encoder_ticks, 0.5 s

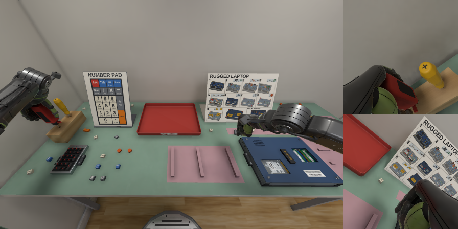R joints 86 79 -85 128 -119 69 -125, 431 -302 909, -1 0 -100, 100 -1 -1, 0, tips 21 44 80, 17 46 124, 6 43 75, -10 41 66, -23 39 59. L joints 81 59 -68 61 41 -98 83, 523 609 936, -1 0 -100, 0 -100 0, 56, tips 15 -12 125, 21 -82 126, 4 -82 125, -13 -83 122, -28 -85 109. Torso joints 344. Base. Head 0 42. Camera 105 1 1319, 74 0 -67, 0 -100 0
3024,2947,1085,3509,692,2828,631,0,21,44,80,17,46,124,6,43,75,-10,41,66,-23,39,59,2972,2719,1279,2736,2514,930,2991,56,15,-12,125,21,-82,126,4,-82,125,-13,-83,122,-28,-85,109,344,0,0,2048,2048,2527

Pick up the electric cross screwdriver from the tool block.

3024,2945,1085,3508,692,2828,631,0,21,44,81,17,48,125,6,44,75,-10,40,67,-22,38,60,2966,2718,1280,2735,2514,935,2994,55,14,-11,125,21,-82,126,4,-81,125,-13,-81,122,-28,-83,109,344,0,0,2048,2048,2526
